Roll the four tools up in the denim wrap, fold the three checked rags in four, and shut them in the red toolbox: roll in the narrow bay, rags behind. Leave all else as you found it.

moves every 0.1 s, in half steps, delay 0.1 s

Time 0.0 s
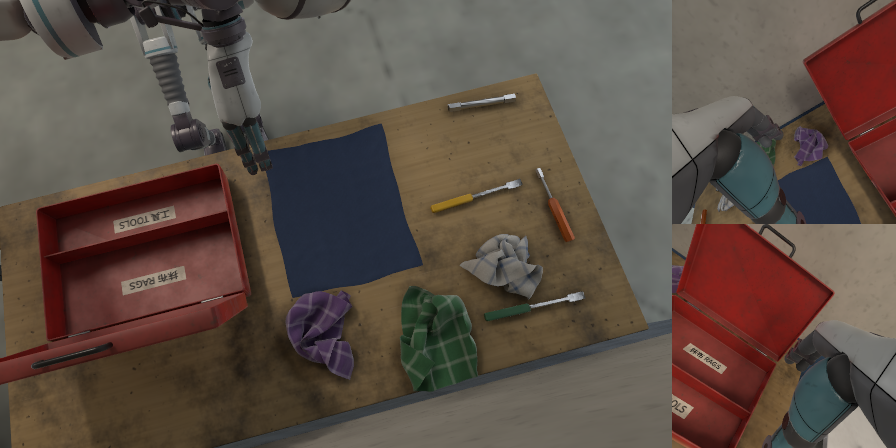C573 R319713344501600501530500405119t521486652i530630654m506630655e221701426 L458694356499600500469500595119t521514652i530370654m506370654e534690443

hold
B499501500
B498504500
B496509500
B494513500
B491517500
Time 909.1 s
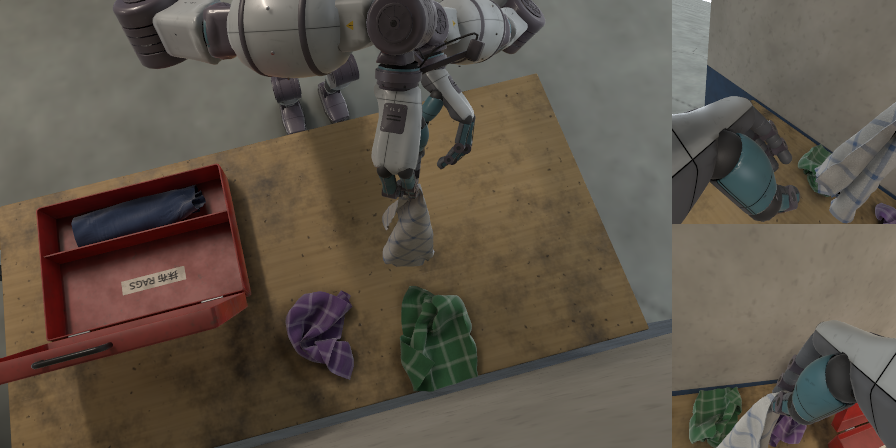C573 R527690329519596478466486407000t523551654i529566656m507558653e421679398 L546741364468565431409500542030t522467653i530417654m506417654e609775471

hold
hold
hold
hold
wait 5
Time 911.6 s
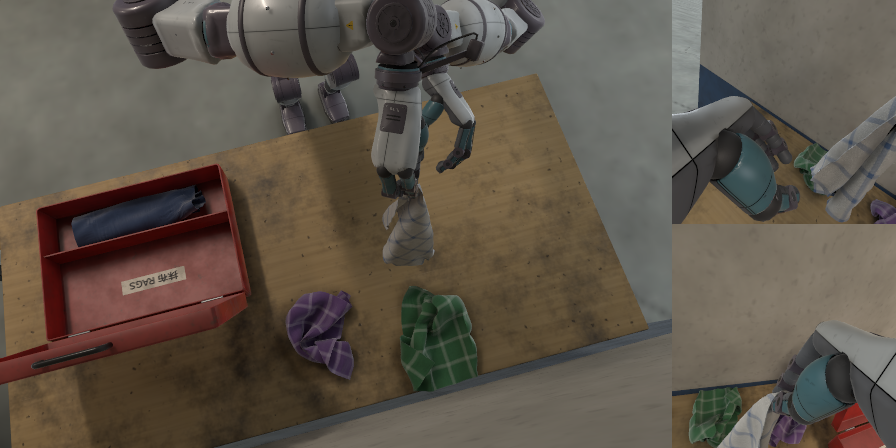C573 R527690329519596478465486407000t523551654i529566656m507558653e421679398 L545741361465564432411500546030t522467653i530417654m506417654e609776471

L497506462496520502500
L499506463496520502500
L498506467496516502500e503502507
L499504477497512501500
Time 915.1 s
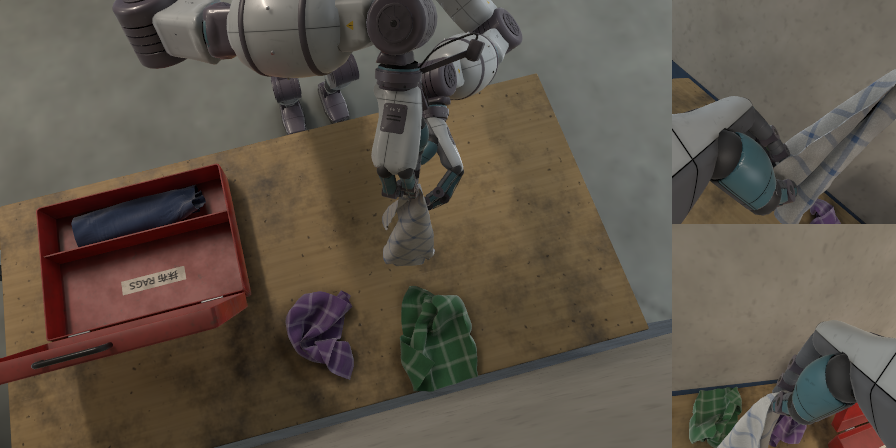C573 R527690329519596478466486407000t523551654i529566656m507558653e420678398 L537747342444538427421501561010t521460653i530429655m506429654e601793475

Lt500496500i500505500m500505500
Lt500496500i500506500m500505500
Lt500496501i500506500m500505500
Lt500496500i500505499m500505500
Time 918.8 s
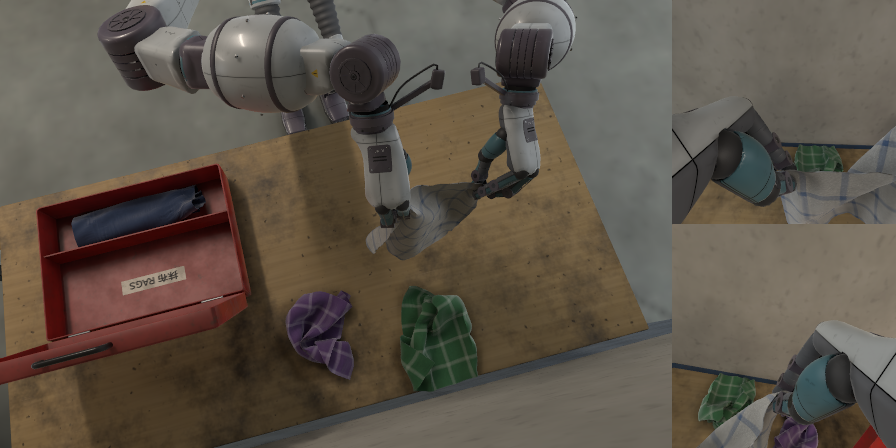C573 R524703323520597489497489401000t522551654i529566656m507558653e410688394 L567726339460586469448506585000t521453653i530437655m505442653e613750466

R495526487502486501500 L537452489513512470500
R495524487502484501500 L536452491513512470500
R495522489502486504500 L533456491512512472500e485434480
R497518493502488504500 L527460492510510475500e485440483
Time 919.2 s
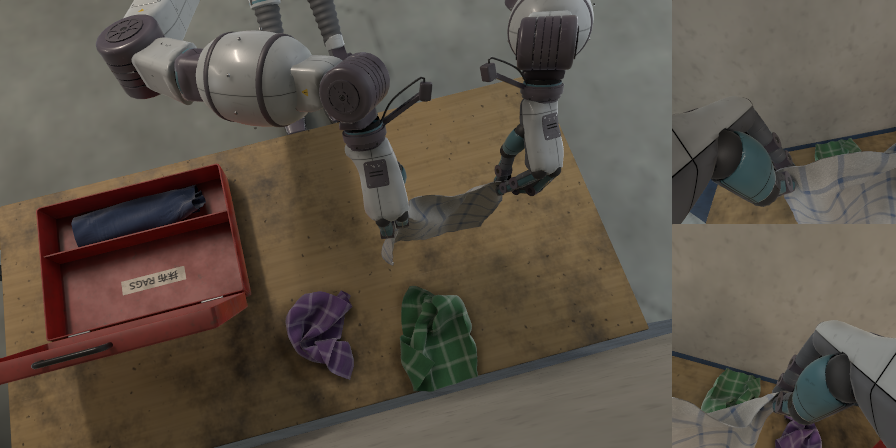C573 R523709320519598493508491401000t522551654i529566656m507558653e407693392 L576716338478596482459508591000t521452653i530437655m505442653e609733459

R499512494502492501500 L521472495505508482500
R499508497500494500500 L514484497504504488500
L506494499
hold
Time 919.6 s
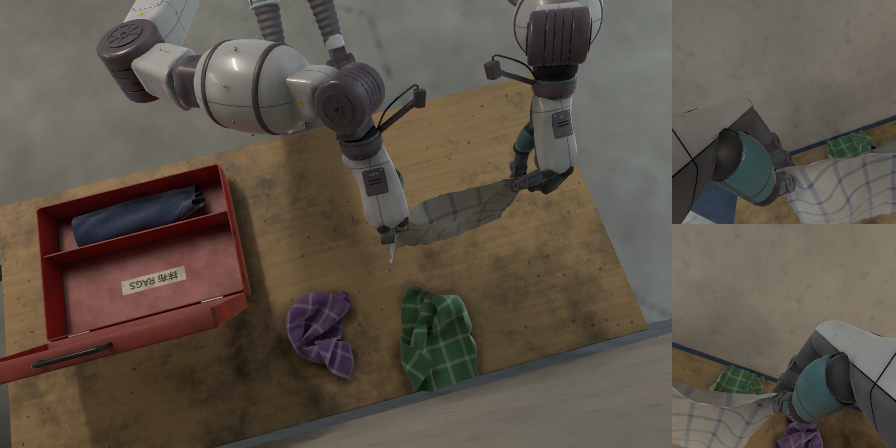C573 R523710319518598494513491401000t522551654i529566656m507558653e407695392 L579712337486598486463508593000t521452653i530437655m505442653e608728458

L500500500
hold
hold
hold
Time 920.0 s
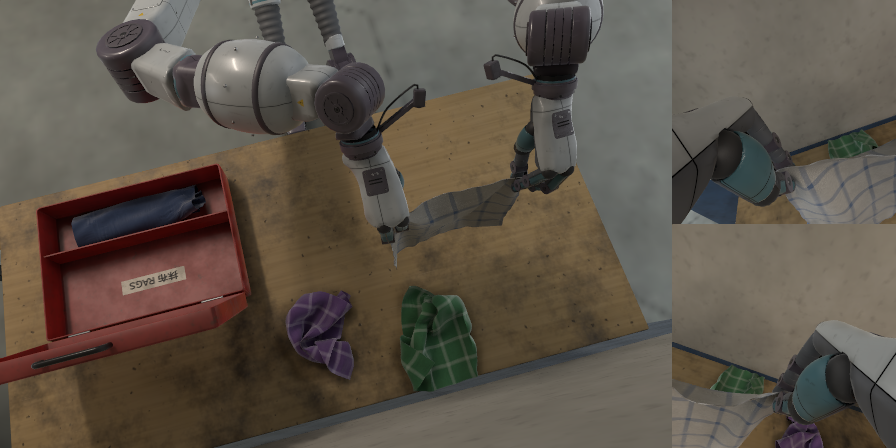C573 R523710319519598494513491401000t522551654i529566656m507558653e406695392 L580712337487598486463509593000t521452653i530437655m505442653e608727458

hold
hold
hold
hold
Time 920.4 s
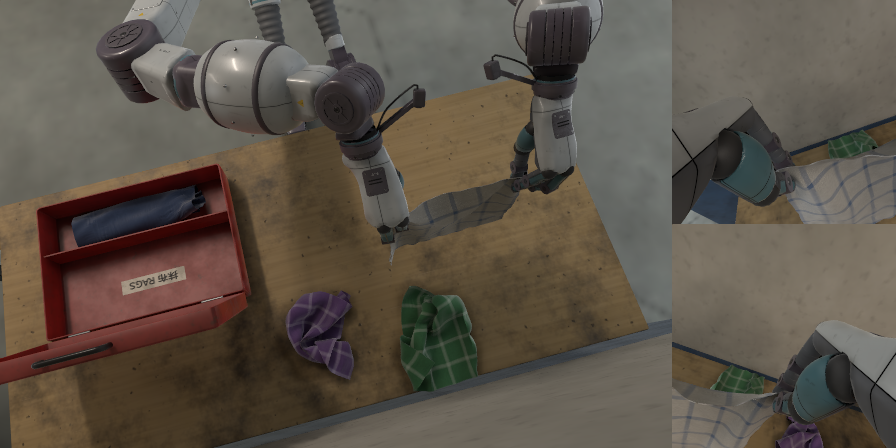C573 R523710319519598494513491401000t522551654i529566656m507558653e406695392 L579712337487598485463509592000t521452653i530437655m505442653e608727458

hold
hold
hold
hold
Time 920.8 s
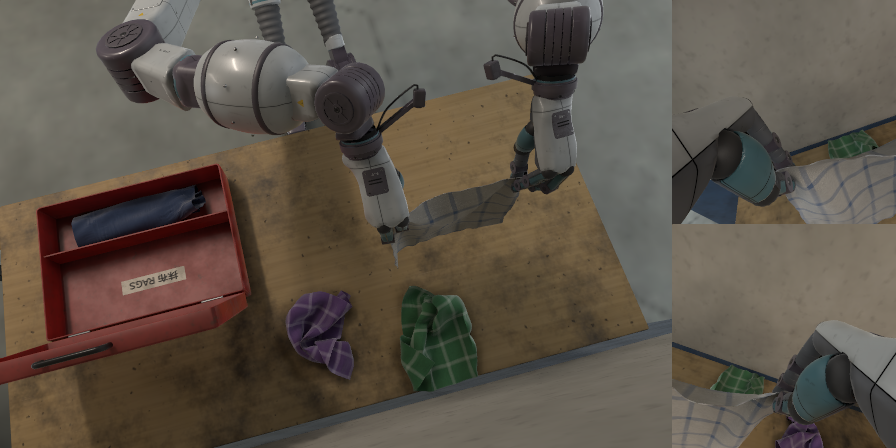C573 R523710319519598494513491401000t522551654i529566656m507558653e406695392 L579712337487598485463509592000t521452653i530437655m505442653e608727458

hold
hold
hold
hold
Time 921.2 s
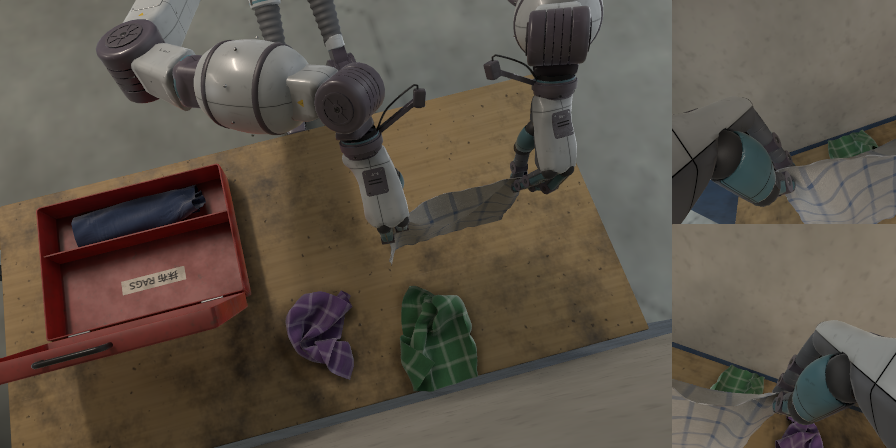C573 R523710319519598494513491401000t522551654i529566656m507558653e406695392 L579712337487598485463509592000t521452653i530437655m505442653e608727458

hold
hold
hold
hold
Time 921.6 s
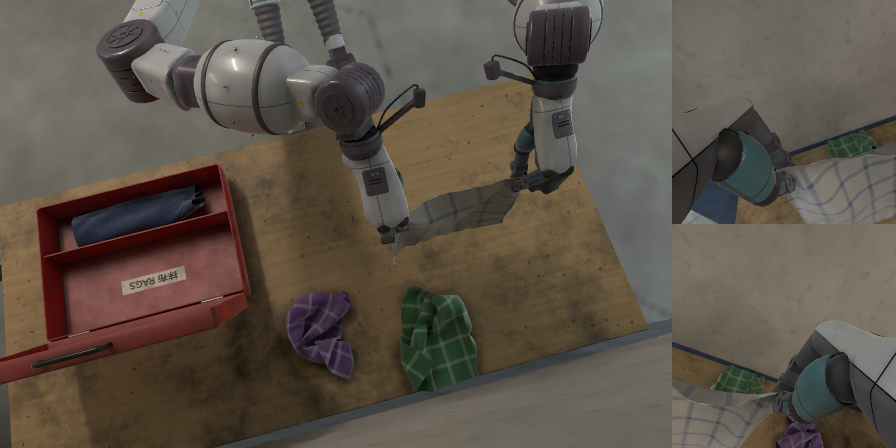C573 R523710319519598494513491401000t522551654i529566656m507558653e406695392 L579712337487598485463509592000t521452653i530437655m505442653e608727458

hold
hold
hold
hold
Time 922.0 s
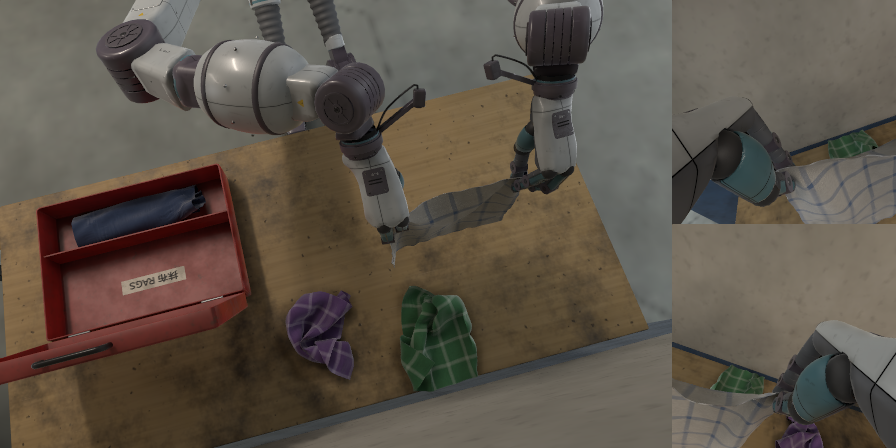C573 R523710319519598494513491401000t522551654i529566656m507558653e406695392 L579712337487598485463509592000t521452653i530437655m505442653e608727458

hold
hold
hold
hold
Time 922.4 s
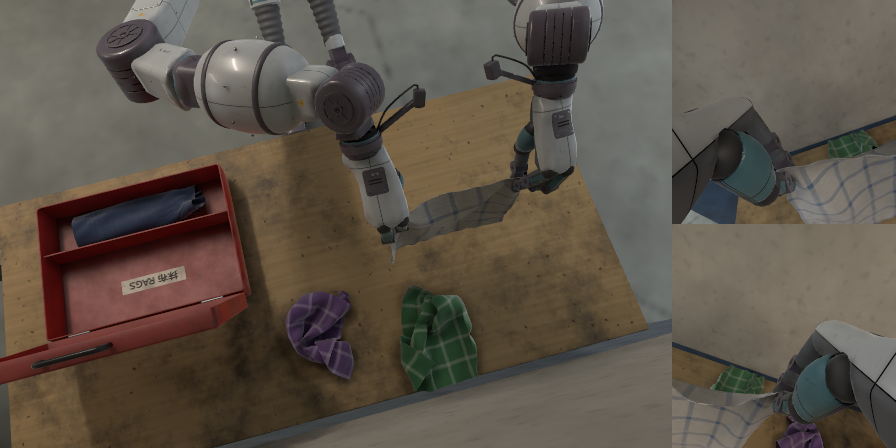C573 R523710319519598494513491401000t522551654i529566656m507558653e406695392 L579712337487598485463509592000t521452653i530437655m505442653e608727458

hold
hold
hold
hold
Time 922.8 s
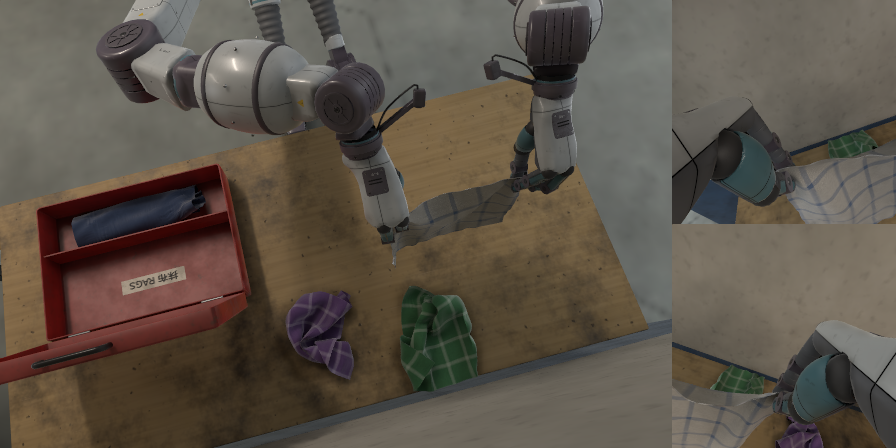C573 R523710319519598494513491401000t522551654i529566656m507558653e406695392 L579712337487598485463509592000t521452653i530437655m505442653e608727458

hold
hold
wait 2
R498500499500502500500
R498500499501508498500
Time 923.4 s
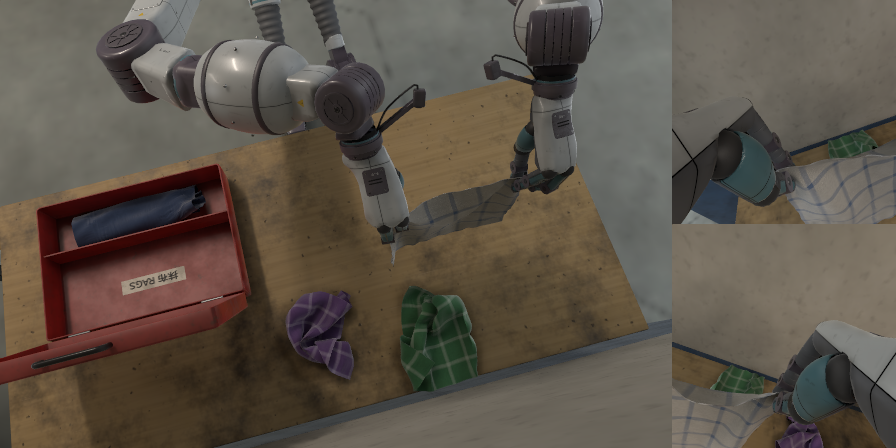C573 R523710319519598494513491401000t522551654i529566656m507558653e406695392 L579712337487598485463509592000t521452653i530437655m505442653e608727458

R497500501499514497500 L503500499
R497500501499520497500 L504500501
R496500499501526496500e507488505 L506500502500502500500
R496498499499530494500 L506500502
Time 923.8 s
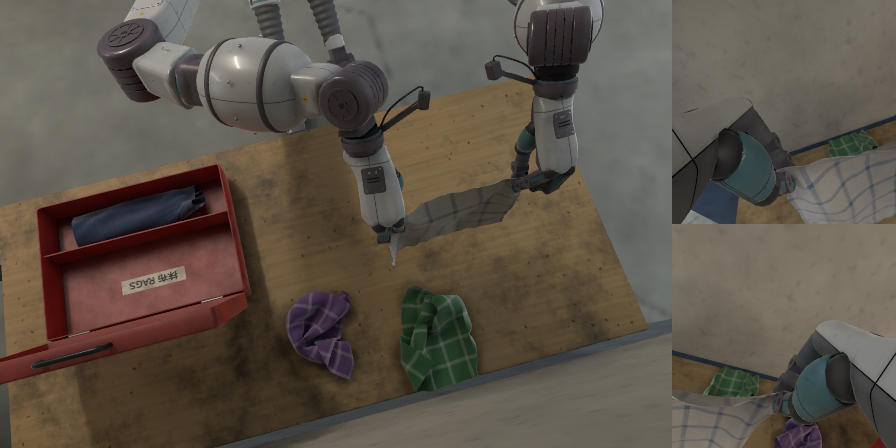C573 R522711319520598491499492400000t523551654i529566656m507558653e408694392 L580712337487598485463509593000t521452653i530437655m505442653e608727458

R494498501499530494500 L506500502
R494500501501526496500
R496502499499518497500 L503500499
R497502498498512499500 L503500499
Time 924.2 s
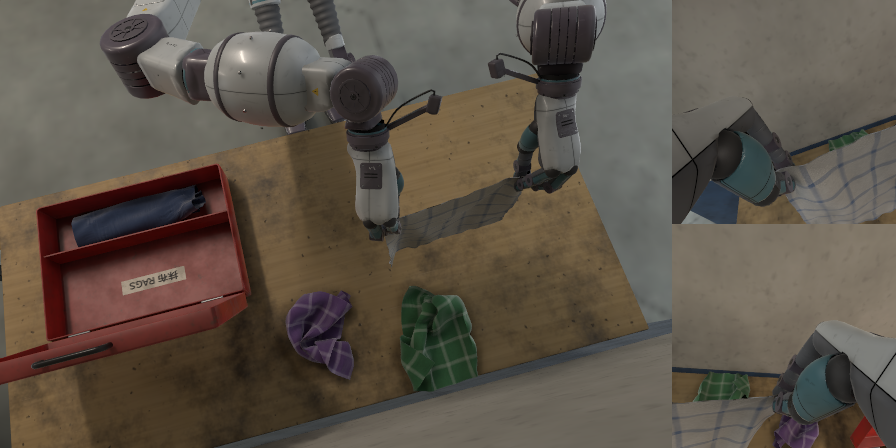C573 R521710319522597488482492402000t523551654i529566656m507558653e409692393 L581711337486598486464509593000t521452653i530437655m505442653e608728458

hold
hold
hold
hold
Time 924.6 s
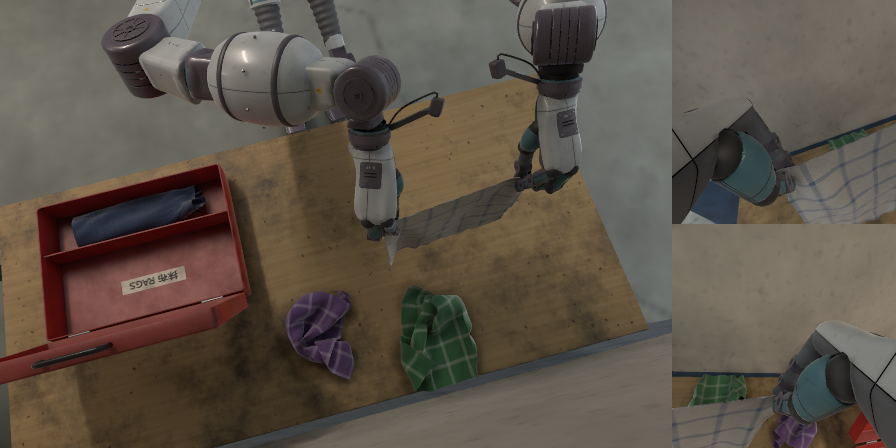C573 R521711319522597486478491403000t523551654i529566656m507558653e410692393 L581711337486598486464509593000t521452653i530437655m505442653e608728458

hold
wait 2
R515500454e534496499 L515500454
R522500425 L522500425
R505502489 L501502488
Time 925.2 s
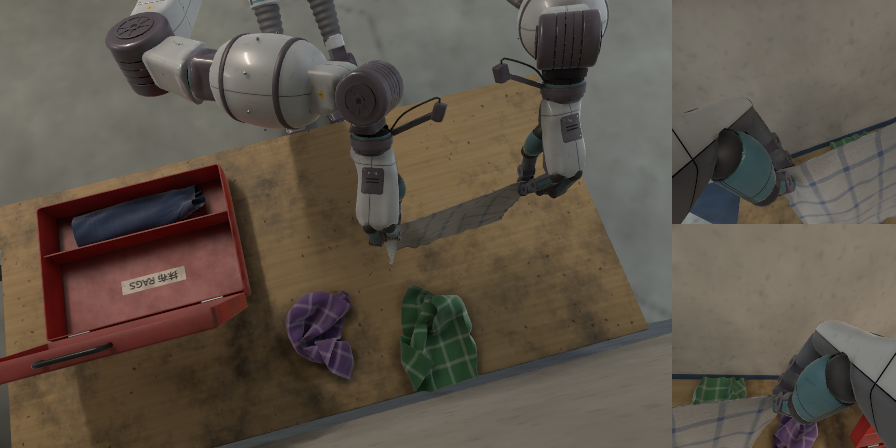C573 R523710314522597486478491403000t523551654i529566656m507558653e412692393 L583711333486598486464509593000t521452653i530437655m505442653e607727457

R473506588e433494505 L472504590e550524554
R459492630e413486510 L462494632e566528573
R489482541e483494503 L489484541e515502517
R526496416e565506494 L527496414e453476448
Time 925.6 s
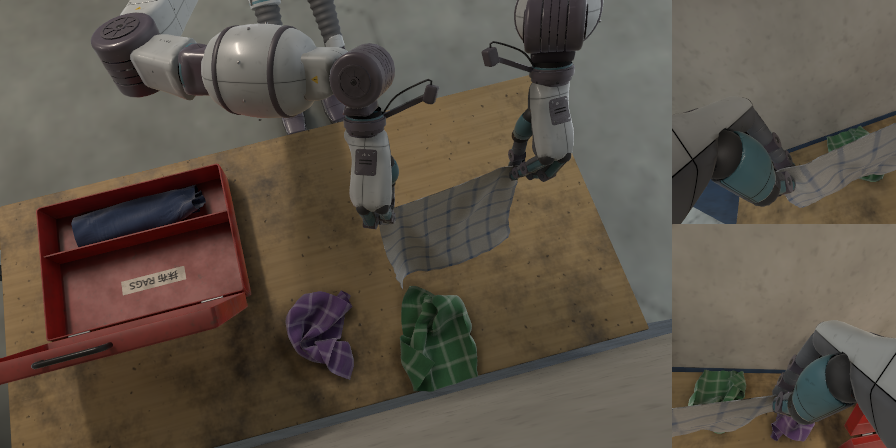C573 R519710327522596485478490403000t523551654i529566656m507558653e406691393 L579711346487598484464510593000t521452653i530437655m505442653e611729462

R538518368e584510490 L539516366
R508526467e508502498 L508524467
R472502597e429492507 L471500599
R458472639e421490509 L460476642495500497500
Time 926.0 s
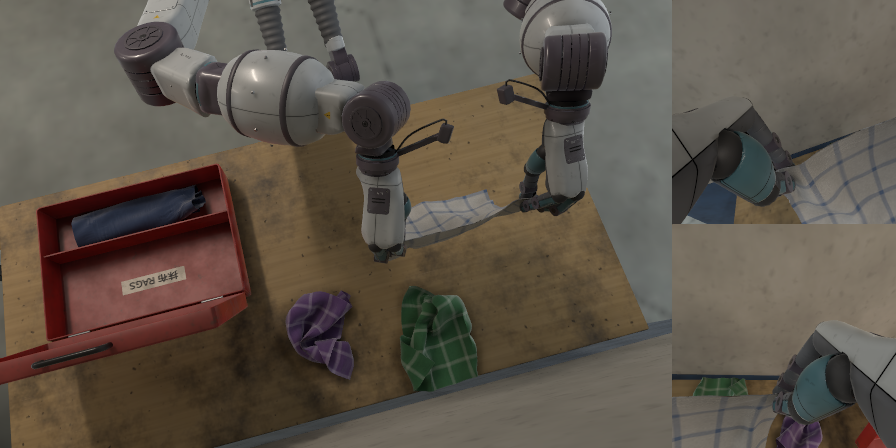C573 R522714317521597488478492403000t523551654i529566656m507558653e409691393 L582715335486598487464507593000t521452653i530437655m505442653e609728459

R485474546e486494503 L486474549
R516502445 L516502445
R525528418 L521526420
R513524456504500501500 L511522459
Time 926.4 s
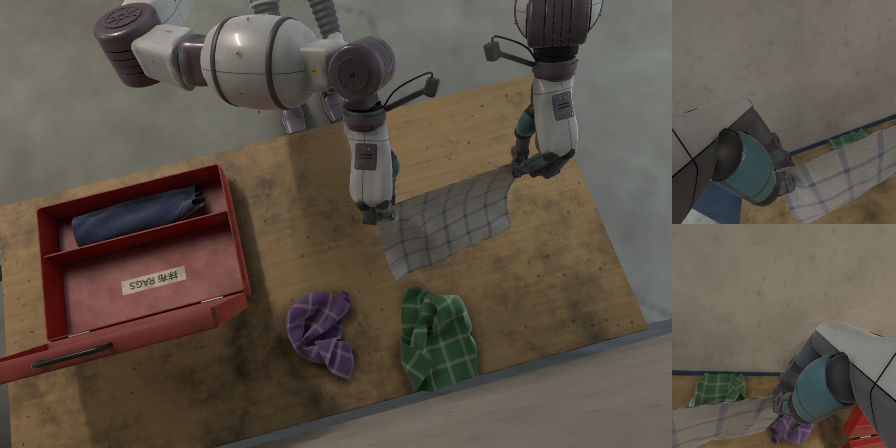C573 R520709321522597486478490403000t523551654i529566656m507558653e408690394 L581710340487598485464509593000t521452653i530437655m505442653e609728460

hold
hold
hold
hold
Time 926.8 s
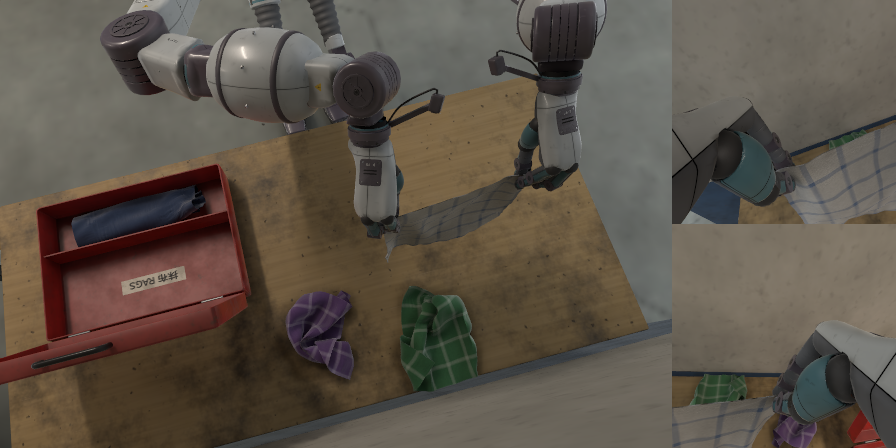C573 R521709320522597486478491403000t523551654i529566656m507558653e410691393 L581710339487598485464509593000t521452653i530437655m505442653e608727458

hold
hold
hold
hold
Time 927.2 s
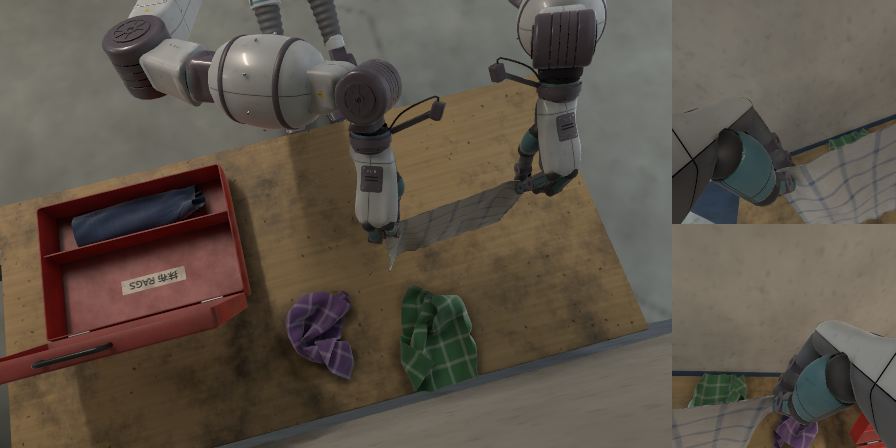C573 R521711318522597487478491403000t523551654i529566656m507558653e410691393 L581712337487598486464509593000t521452653i530437655m505442653e608727458

hold
hold
R502506494 L503506495
L502502497
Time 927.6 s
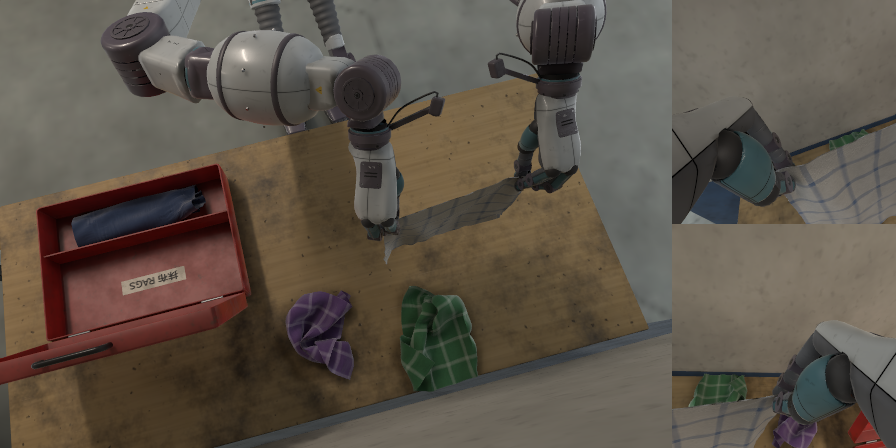C573 R521711319522597487478491403000t523551654i529566656m507558653e410691393 L581712337487598486464509593000t521452653i530437655m505442653e608727458

L500500500
hold
hold
hold
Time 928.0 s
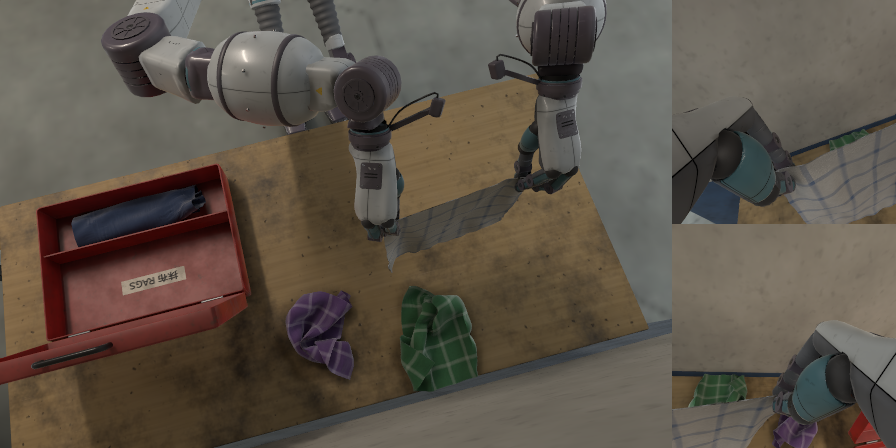C573 R521711319522597487478491403000t523551654i529566656m507558653e410692393 L581712337487598485464509593000t521452653i530437655m505442653e608728458

hold
hold
hold
hold
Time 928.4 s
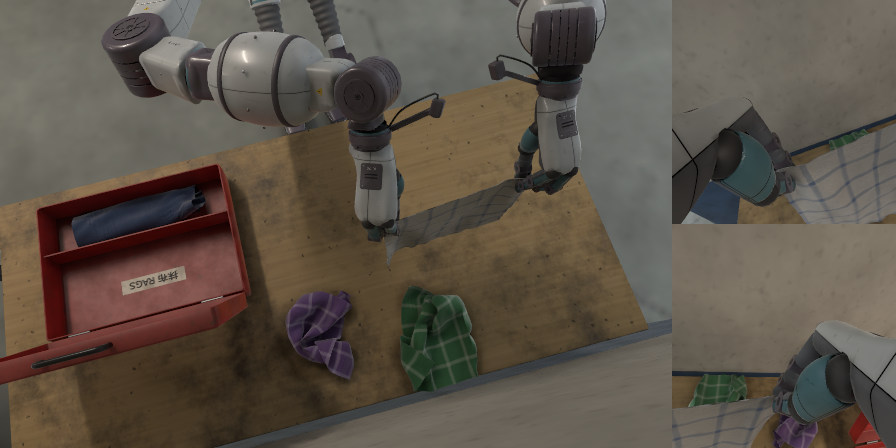C573 R521711318522597487478491403000t523551654i529566656m507558653e410692393 L581712337487598486464509593000t521452653i530437655m505442653e608728458

hold
hold
hold
hold
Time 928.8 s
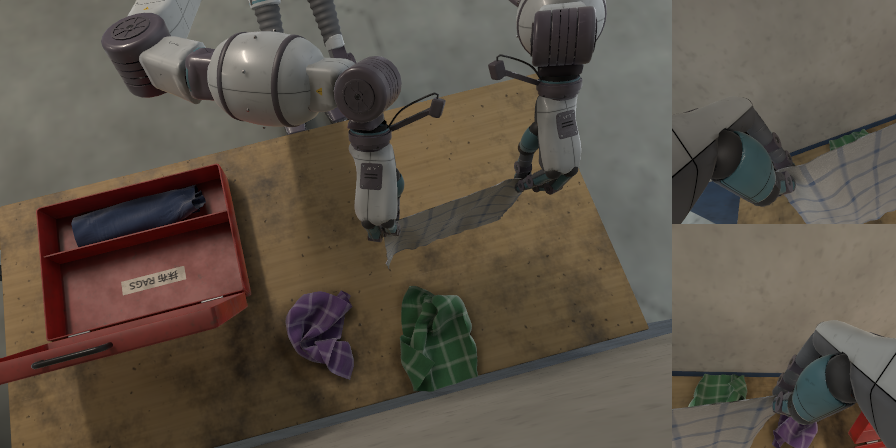C573 R521711318522597487478491403000t523551654i529566656m507558653e410692393 L581712337487598486464509593000t521452653i530437655m505442653e608728458

hold
hold
hold
hold
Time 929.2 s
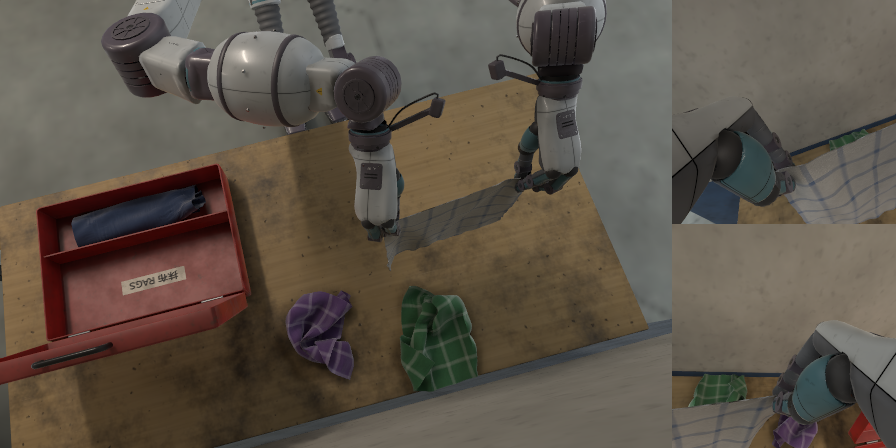C573 R521711319522597487478491403000t523551654i529566656m507558653e410692393 L581712337487598486464509593000t521452653i530437655m505442653e608728458

hold
hold
hold
hold
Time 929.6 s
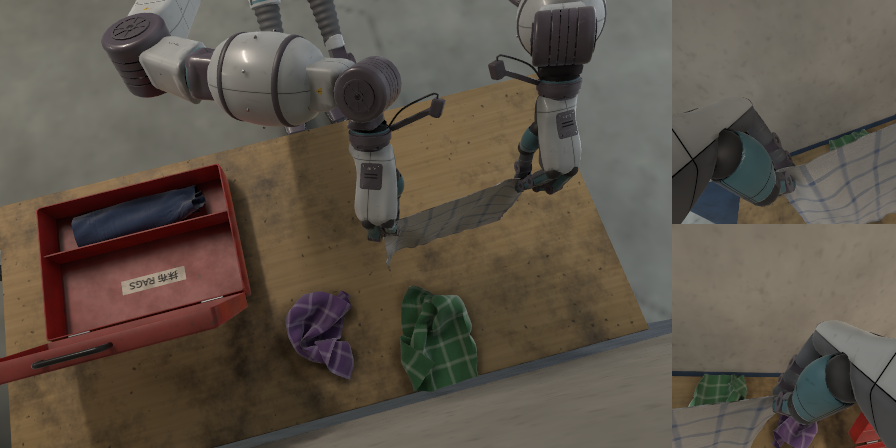C573 R521711319522597487478491403000t523551654i529566656m507558653e410692393 L581712337487598486464509593000t521452653i530437655m505442653e608728458

hold
hold
hold
hold
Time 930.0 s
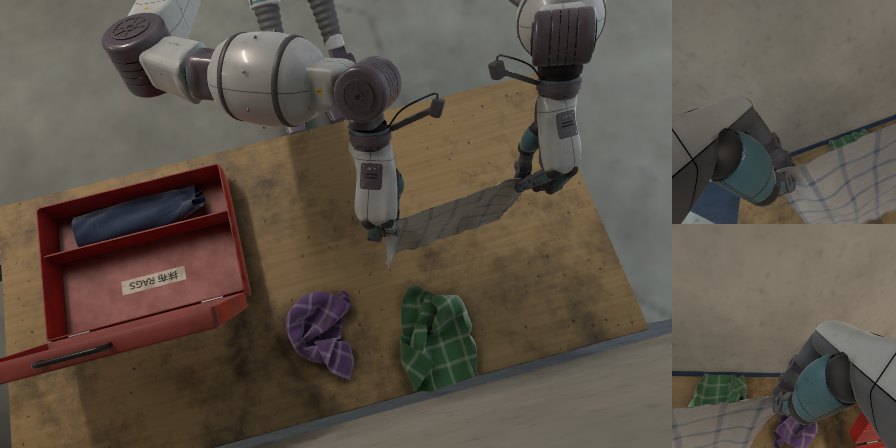C573 R521711319522597487478491403000t523551654i529566656m507558653e410692393 L581712337487598486464509593000t521452653i530437655m505442653e608728458

hold
hold
hold
R501506496 L499504497
R501512491500498500500 L501510491
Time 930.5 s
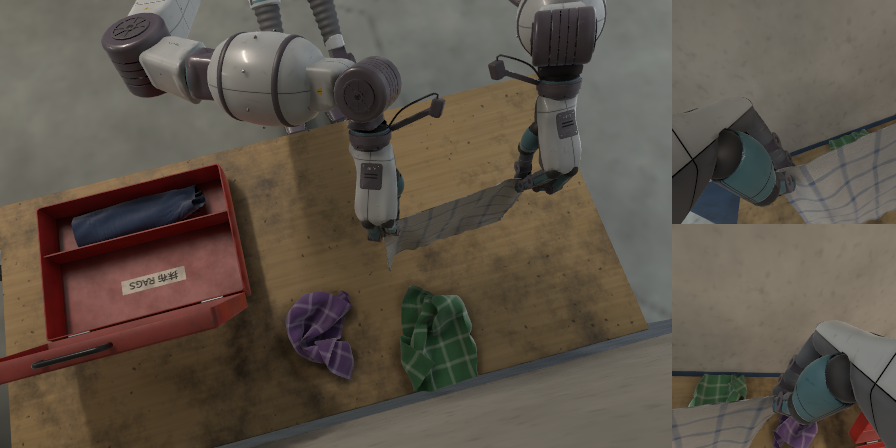C573 R521711319522597487478491403000t523551654i529566656m507558653e410692393 L581712337487598486464509593000t521452653i530437655m505442653e608728458

R501522484497496501500 L500520483498500499500
R501530474497494501500 L500530476496500499500
R502538470494494501500 L500538468496500499500
R501542467494494501500 L501542467496498499500
